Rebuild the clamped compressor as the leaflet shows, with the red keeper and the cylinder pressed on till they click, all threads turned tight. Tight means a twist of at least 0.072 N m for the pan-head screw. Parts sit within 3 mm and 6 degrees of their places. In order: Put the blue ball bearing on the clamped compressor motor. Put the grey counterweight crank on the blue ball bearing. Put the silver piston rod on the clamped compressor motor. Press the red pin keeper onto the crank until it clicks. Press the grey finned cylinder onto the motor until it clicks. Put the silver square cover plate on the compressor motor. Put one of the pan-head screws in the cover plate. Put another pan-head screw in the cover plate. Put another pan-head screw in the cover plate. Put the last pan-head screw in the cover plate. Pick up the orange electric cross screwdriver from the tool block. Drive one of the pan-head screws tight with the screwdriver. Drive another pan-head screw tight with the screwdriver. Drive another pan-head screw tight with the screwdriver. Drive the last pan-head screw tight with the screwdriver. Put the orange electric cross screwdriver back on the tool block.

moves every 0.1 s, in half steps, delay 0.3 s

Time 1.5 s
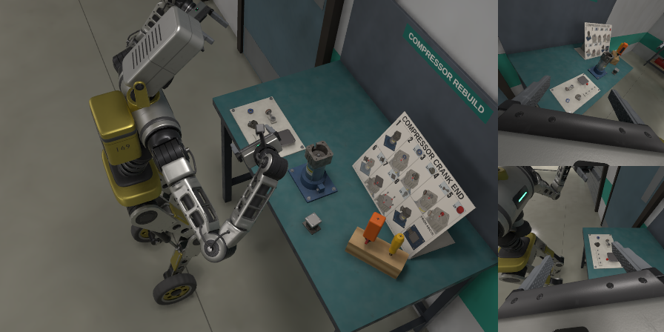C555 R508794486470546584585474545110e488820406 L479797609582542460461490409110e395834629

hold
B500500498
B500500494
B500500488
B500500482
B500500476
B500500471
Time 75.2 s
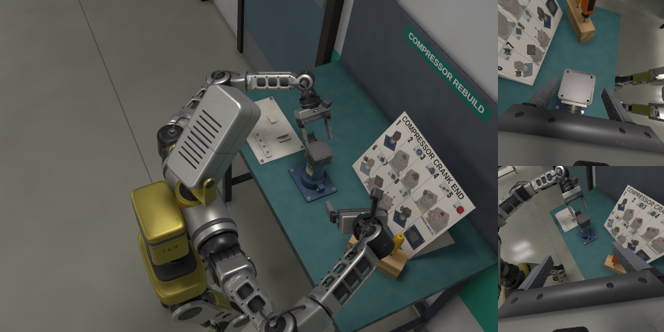C555 R574774416493559581600500509110e527757323 L567828511528578444410500456082e481798546

L430548569523502510475
L433552566525500512500
L435556565525500512500
L436558563523500513500
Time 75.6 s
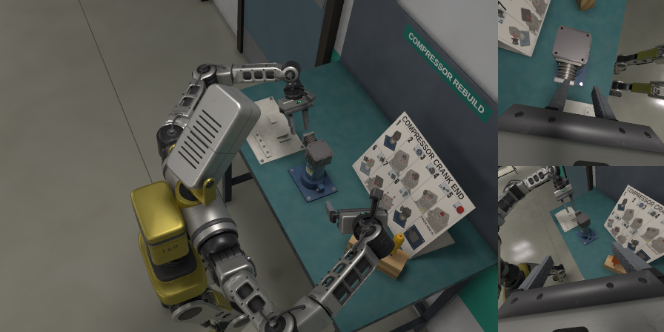C555 R574774416493559581600500509110e527757323 L553831525522587456410501456042e468797551

L436562563523500513500
L439564560525500512500
L441568557525500512500
L445572553523500510500e469504501
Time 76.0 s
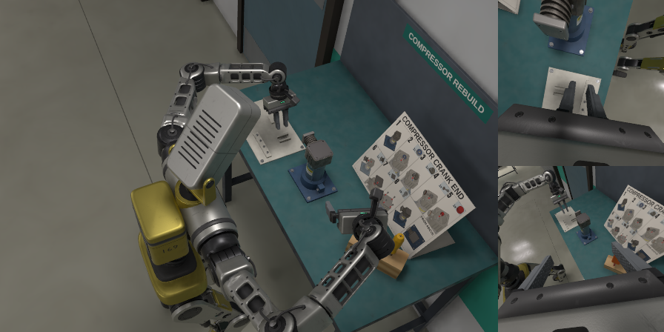C555 R574774416493559581600500509110e527757323 L536845541513596474410500457021e457798553

L452574549520500508500
L460572540517500508500
L474562525
L488546513
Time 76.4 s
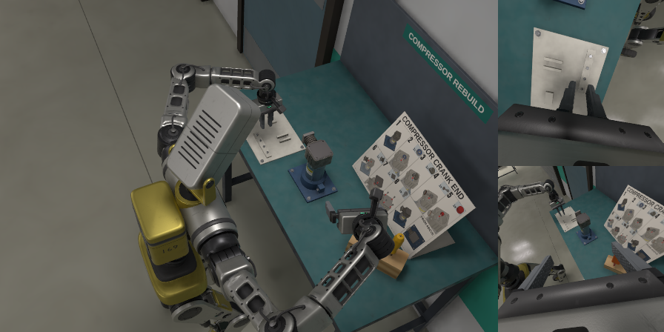C555 R574774416493559581600500509110e527757323 L525858552505599490410500457021e449800553

L496524504
hold
hold
hold
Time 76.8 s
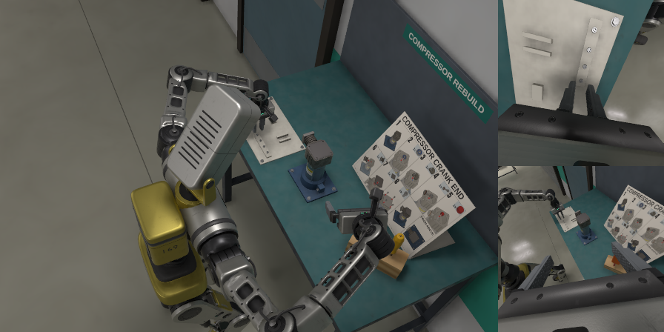C555 R574774416493559581600500509110e527757323 L517874560501600500410500457021e447802553

hold
L507478495
L514452488499500499500
L527432473491500498500
L540424460484500494540
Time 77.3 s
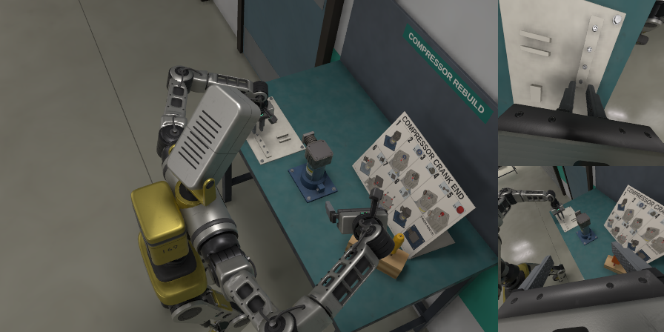C555 R574774416493559581600500509110e527757323 L517874560501600500410500457021e447803553

L550424449477500490540
L557426441475500488540
L563430438475500488529
L564434437475500488500e544486497
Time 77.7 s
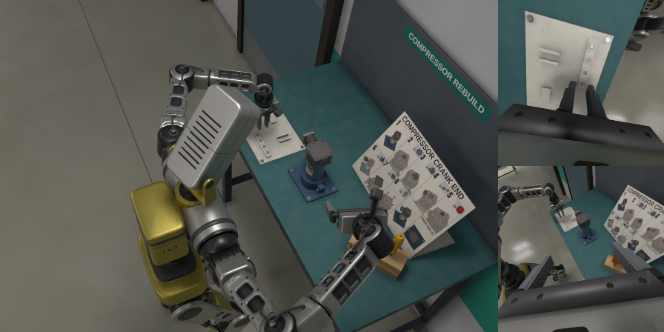C555 R574774416493559581600500509110e527757323 L523861554504600494410500457026e449800553

L565436435475500488500e545484495
L568440432475500488500
L570444431474500490500
L571446432474500487500
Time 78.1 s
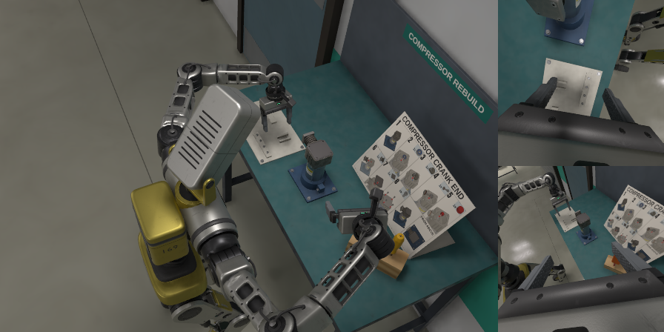C555 R574774416493559581600500509110e527757323 L534847543511597477410500457086e457798553

L572452431474500487500
L574460426475500488500
L574476426477500490500
L568492435481500491500
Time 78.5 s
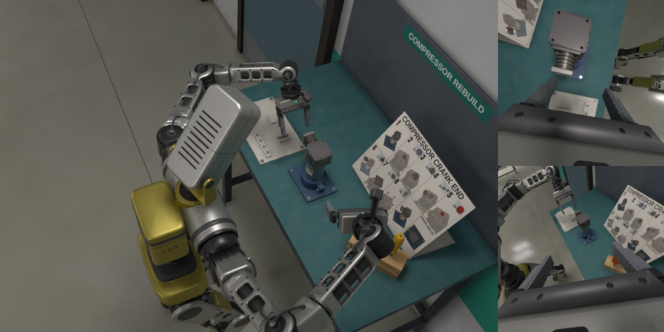C555 R574774416493559581600500509110e527757323 L550834528519589459410500457086e469796551

L548514454490500493500
L526528475
L510522493
hold
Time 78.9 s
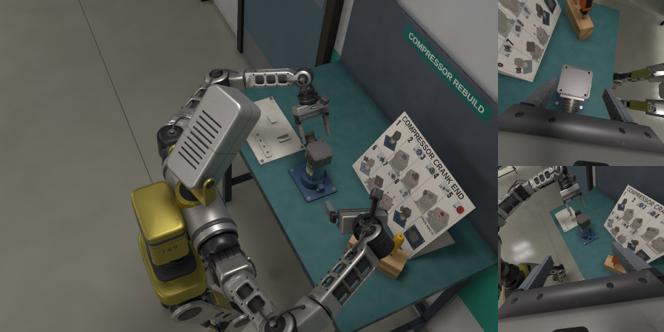C555 R574774416493559581600500509110e527757323 L566827512526579444410500457086e482798546

hold
hold
L499510499
L499522499
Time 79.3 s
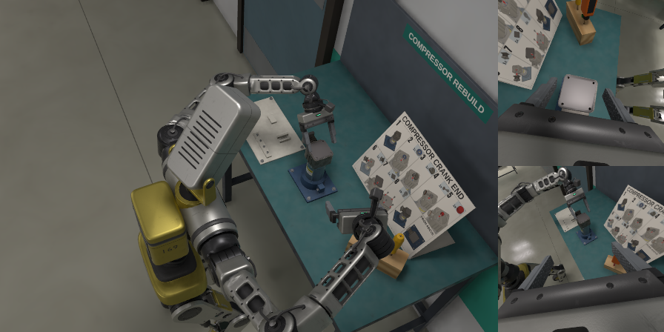C555 R574774416493559581600500509110e527757323 L571831507528577442410500457086e485800544

L500524500
L500518500
L499510501
L499504501
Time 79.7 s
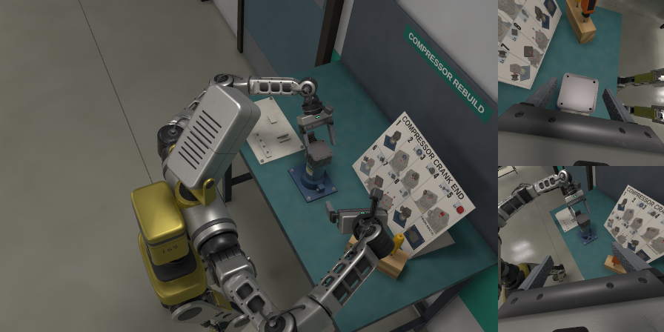C555 R574774416493559581600500509110e527757323 L571833507528577442410501457086e484801544

hold
L500500500500500500460
L500500500500500500460
L500500500500500500460
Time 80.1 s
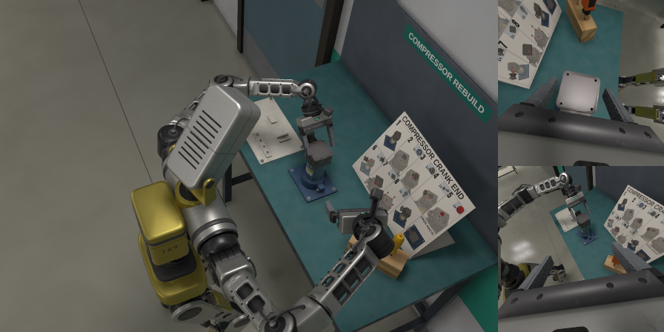C555 R574774416493559581600500509110e527757323 L571836507528577442410501457086e484803545

L500500500500500500490
L500500500500500500490
L500500500500500500490
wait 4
L501500499
hold
L501500499
hold
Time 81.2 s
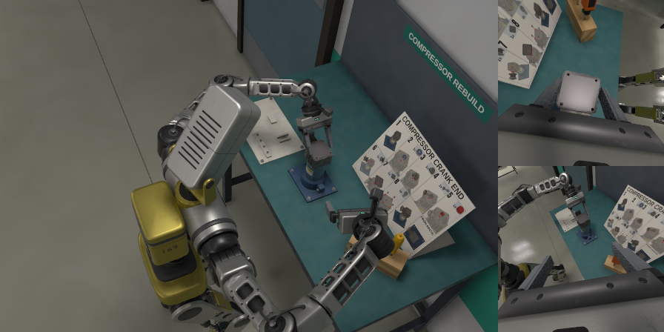C555 R574774416493559581600500509110e527757323 L571836507528577442410500457070e484803545

L501502499
hold
L500504500
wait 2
L500502500
L499500501
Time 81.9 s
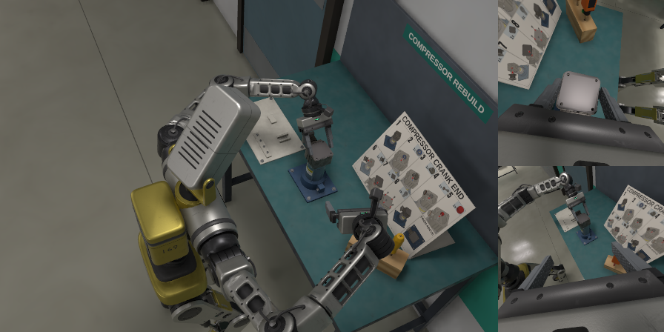C555 R574774416493559581600500509110e527757323 L571836507528576442410500457070e484803544

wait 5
L500500503
hold
hold
L500500500500500500512
hold
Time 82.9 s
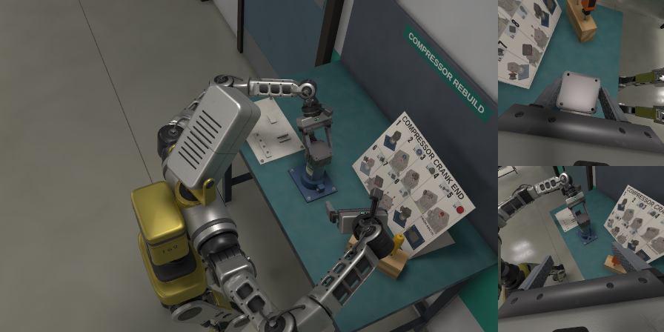C555 R574774416493559581600500509110e527757323 L571836507528577442410500457070e484803545

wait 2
L500498500
L500484500
L496470504
L475468524501500501500e481478512
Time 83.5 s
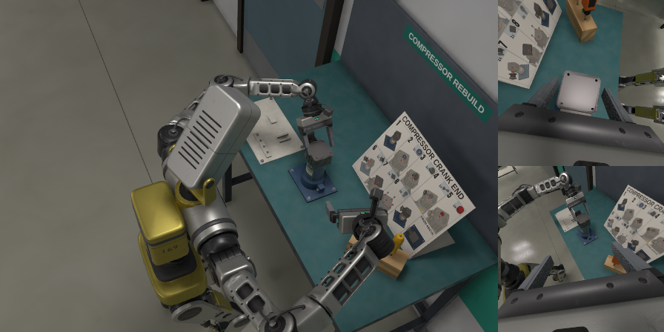C555 R574774416493559581600500509110e527757323 L571836507528577442410500457082e484803545

L451476547506500503500
L435494565513500507500
L429514571520500511460
L428524572525500512460
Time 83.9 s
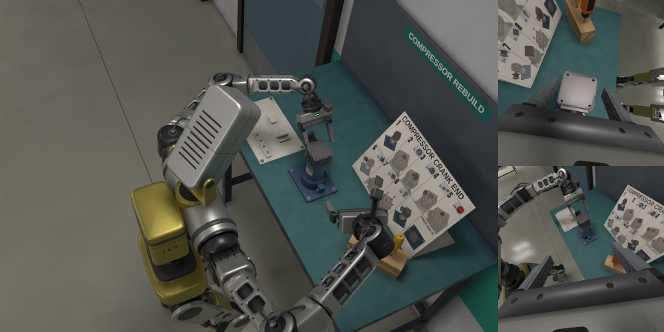C555 R574774416493559581600500509110e527757323 L570831508528577442410500457082e482800546

L426530571525500512460
L426536571525500512475
L429542571525500512500
L432546568525500512500
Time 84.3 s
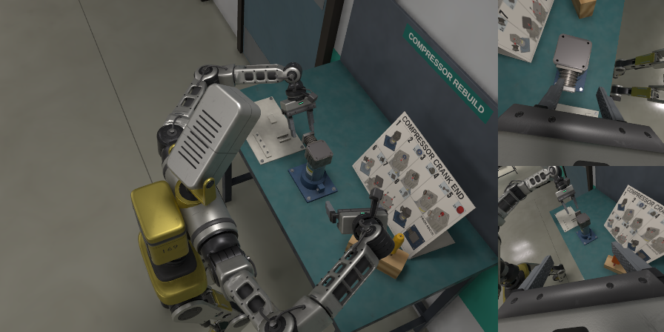C555 R574774416493559581600500509110e527757323 L553832524522586454410500457046e470797551

L433550566523500510500
L436556563522500512500
L440562559523500513500
L444570555525500512500
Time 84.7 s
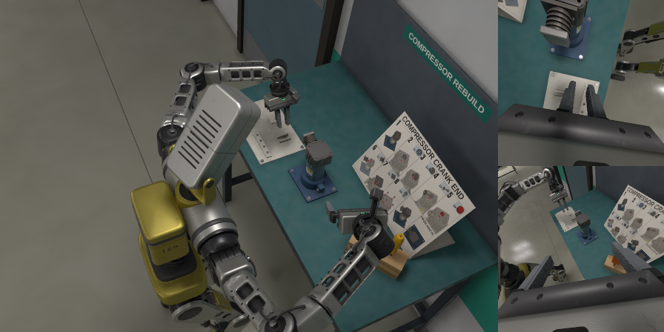C555 R574774416493559581600500509110e527757323 L537841540515594471410501457021e458798553

L451576550523500510500
L460580540522500509500e482508499
L471580528517500508500e493510499
L485564516e506512500
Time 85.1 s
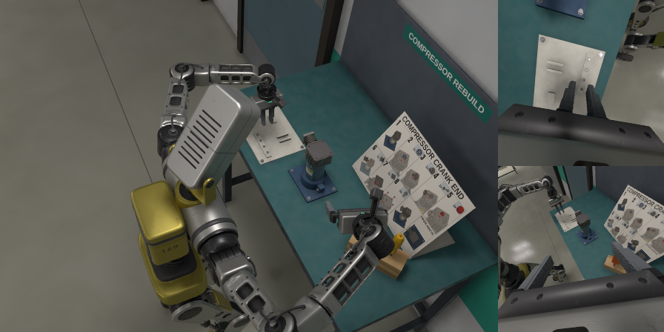C555 R574774416493559581600500509110e527757323 L524855553506599488410500457021e448799553

L493546507503500503500
L499524501
hold
L500500500
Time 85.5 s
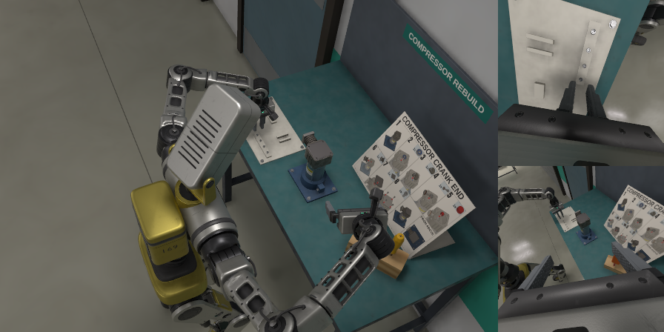C555 R574774416493559581600500509110e527757323 L517871560501600499410500457021e446802553

hold
hold
L500514500
L500528500
L500530500
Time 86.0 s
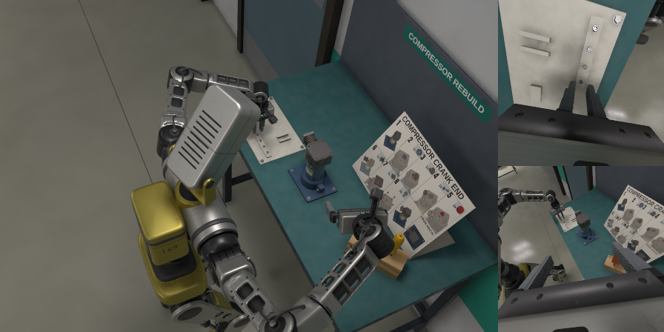C555 R574774416493559581600500509110e527757323 L517875560500600500410500457021e447803553

L500524500
L500514500
L500506500
hold
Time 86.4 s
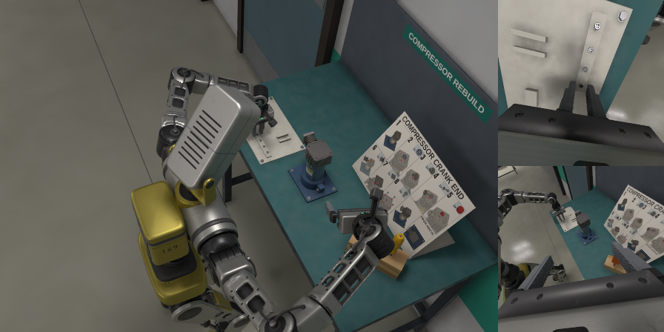C555 R574774416493559581600500509110e527757323 L517880560500600500410500457021e448804553

hold
L500500500500500500479
hold
hold
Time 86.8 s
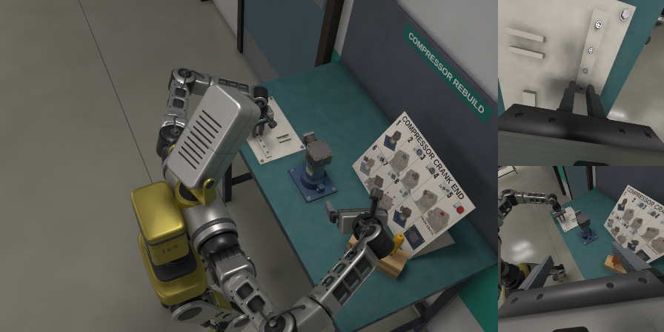C555 R574774416493559581600500509110e527757323 L517881560500600500410500457021e448805553

hold
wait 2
L501486499
L503470497
L510448490500494500500
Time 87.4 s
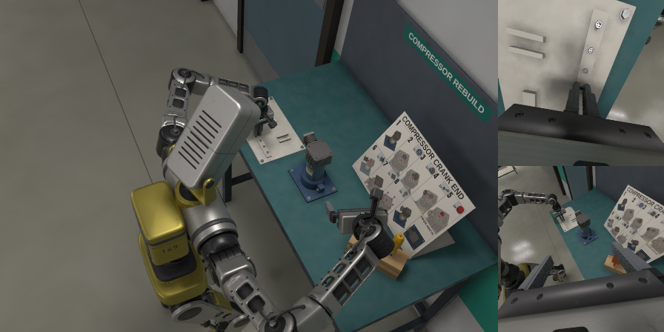C555 R574774416493559581600500509110e527757323 L517881560500600500410500457008e448805553

L520432481500486500500
L534422472500478500500
L542416463500472500500
L548416457500468500500
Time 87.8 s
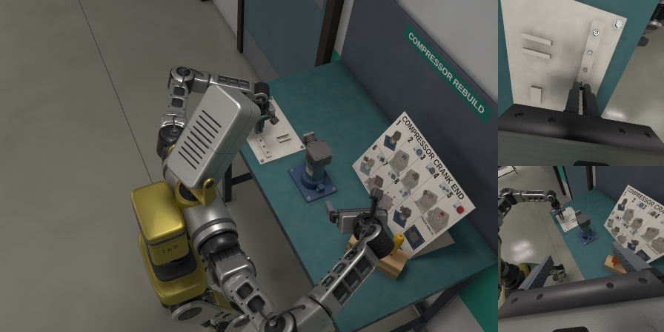C555 R574774416493559581600500509110e527757323 L518873558500600500411500454008e448803553

L551420454500468500500
L555424453499468501500e559472495
L557428450500468500500
L560432447500468500500
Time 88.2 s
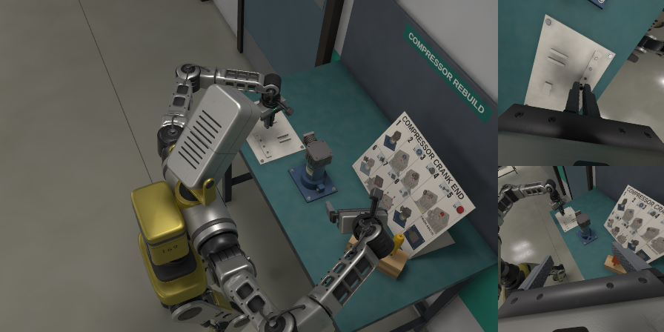C555 R574774416493559581600500509110e527757323 L527857551501600501421501438008e454799553

L563436444500468500500
L567442442500470500500
L570450439500470500500
L573458436499468499500
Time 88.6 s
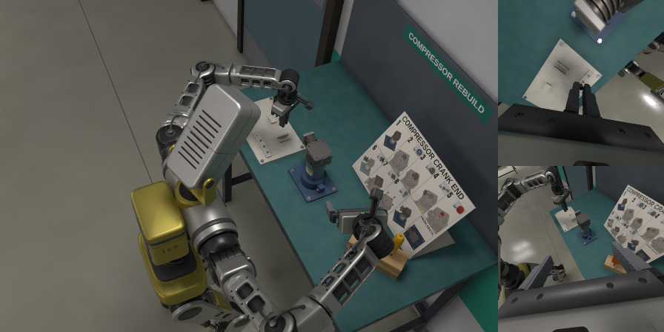C555 R574774416493559581600500509110e527757323 L541838539500600500441500419008e468794551

L574466435500468497500
L575478433501468499500
L578490433500468500500
L577508435500470500500
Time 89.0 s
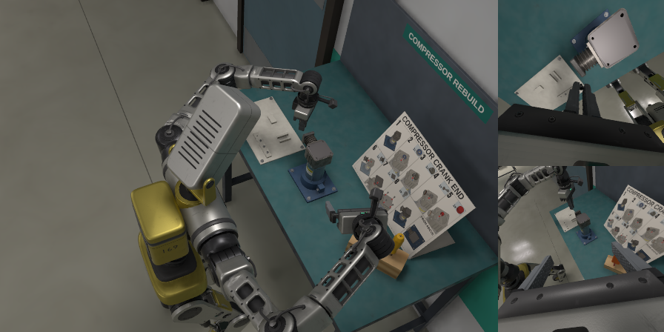C555 R574774416493559581600500509110e527757323 L557828525500600500462500407008e486788543

L568522441501472499500
L548532457501482499500
L529532475499492499500
L512520490499496499500
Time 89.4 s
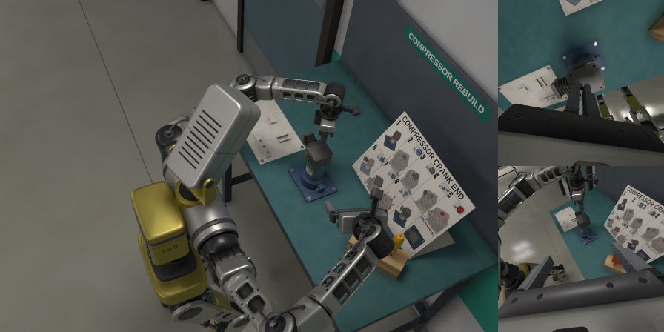C555 R574774416493559581600500509110e527757323 L574827510499600500485500401008e503786529

L503508497
hold
hold
L500502503
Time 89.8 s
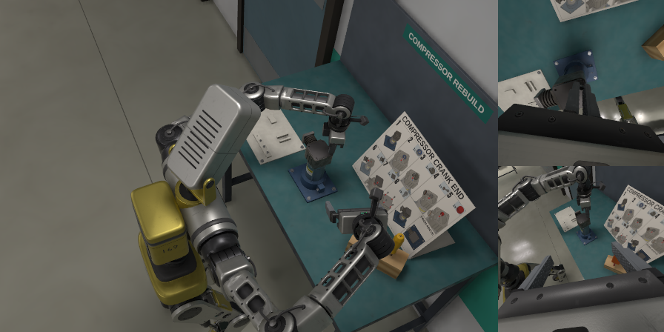C555 R574774416493559581600500509110e527757323 L579832505500600500492500400008e510788522

L500506503
L499508501
L500508500
L500506500
L500506497
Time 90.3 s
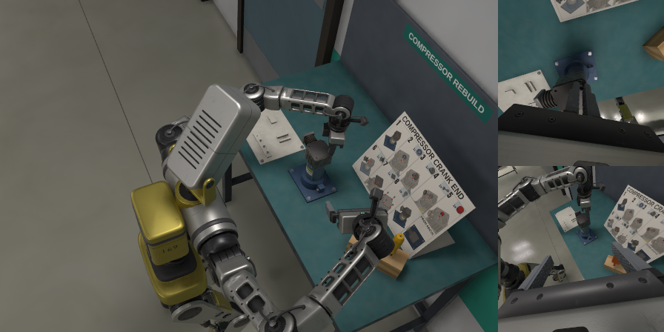C555 R574774416493559581600500509110e527757323 L579833506500600500492500400008e510788522

L500508497
L500512500
hold
hold
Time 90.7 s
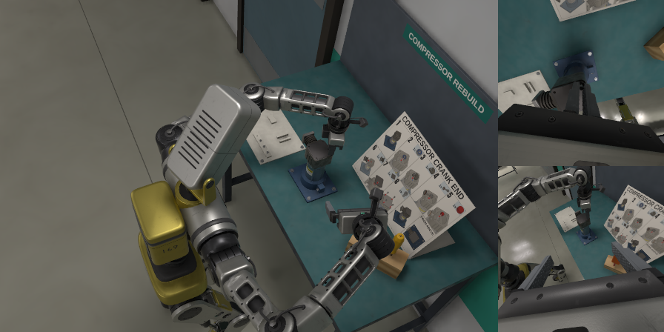C555 R574774416493559581600500509110e527757323 L579835506500600500492500400008e509789522

hold
L500504500500498500510
L500504500500498500508
hold
hold
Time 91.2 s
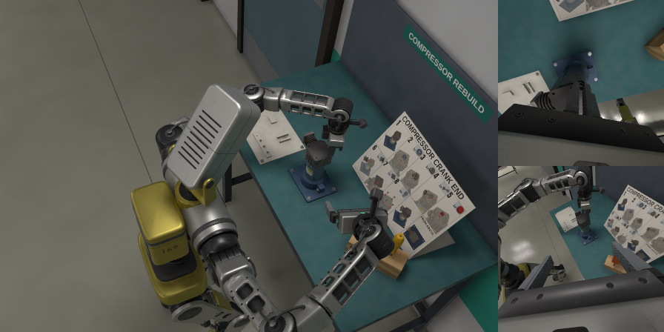C555 R574774416493559581600500509110e527757323 L579836505500600500492500400008e509790522

L500494500
L500482500
L489466509500506500500
L468452522500514500500
